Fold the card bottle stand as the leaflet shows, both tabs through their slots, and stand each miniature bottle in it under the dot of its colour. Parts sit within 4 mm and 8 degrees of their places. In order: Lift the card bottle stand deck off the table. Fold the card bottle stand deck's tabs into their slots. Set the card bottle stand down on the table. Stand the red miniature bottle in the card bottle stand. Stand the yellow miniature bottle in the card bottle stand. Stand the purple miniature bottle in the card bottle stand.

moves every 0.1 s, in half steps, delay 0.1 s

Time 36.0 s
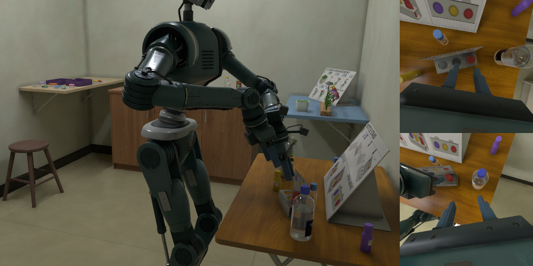C515 R558592511544589510522500402050e465538475 L579611541533593486461499408034e571554623

R524532596499490503500 L492438603501498497500
R524532596498490501500 L501446608499498498500
R523534594498492501500 L510452609499498498500
R523534594501492502500 L517458611501498497500
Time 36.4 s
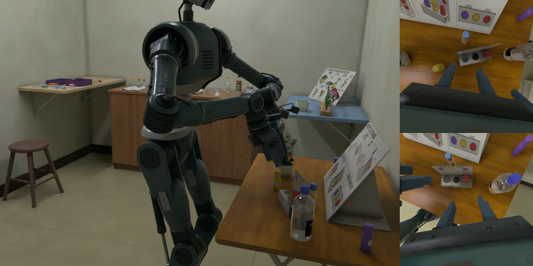C515 R563599529542590512528500404050e474550480 L578601560535593485462499407050e578553638

R523534592501492502500 L523464611501498497500
R522534590501492502500 L530468613
R521534588498492501500 L534470611499500498500
R523532587498490501500 L536472612
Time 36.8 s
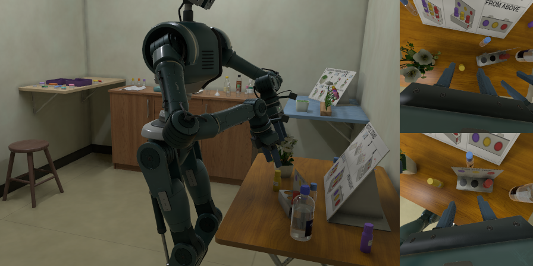C515 R568606548540590514533500406050e487563490 L583593583536592485463500407051e583549661

R523532587501490502500e554532555 L538476612501498497500
R522534585501492502500e550528556 L539478609501498497500
R522534584500494500500 L539478609501500497500
R523532581500492500500 L541478607499500496500
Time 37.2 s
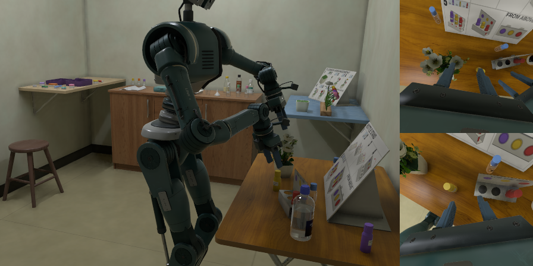C515 R573614569538591516540500408050e500572506 L593586610539591485463500407051e577538693

R519528570 L534482588
R515522554499496503500 L524486568
R508512529 L513492536
R503502509500498500500 L504498511502498499500
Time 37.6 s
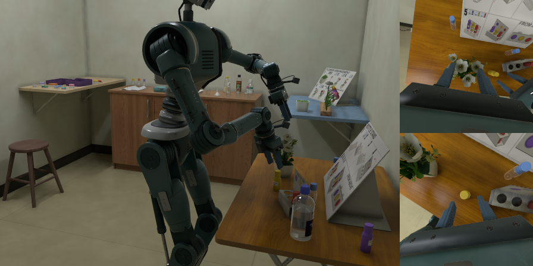C515 R577619581536592517543500410050e507575515 L598583625540590484464499407051e568531708

hold
R499500498
hold
hold
R506516504
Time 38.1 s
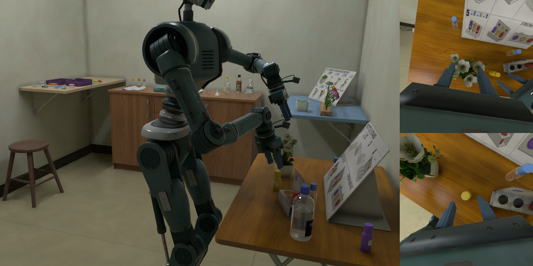C515 R577619581536592517543500410050e506575515 L598583625540590485464500407051e569531708

R512532509500500500492
R515540512
R513538508
R510528505
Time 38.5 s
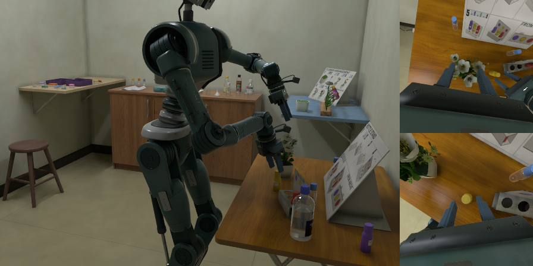C515 R579625582536592517543500410042e507576518 L598583625540590485464500407051e569531708

R506516504
R503508503
hold
hold
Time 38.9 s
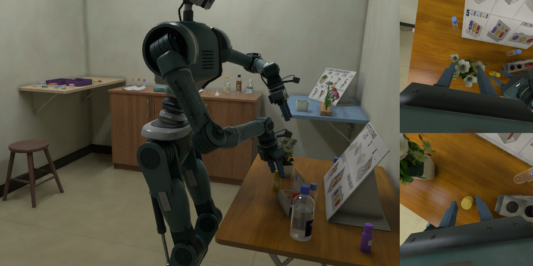C515 R580629583536592517543500410042e507577520 L598583625540590485464500407051e569531708

R499500498500500500460
R499500498500500500460
R500500500500500500461
hold
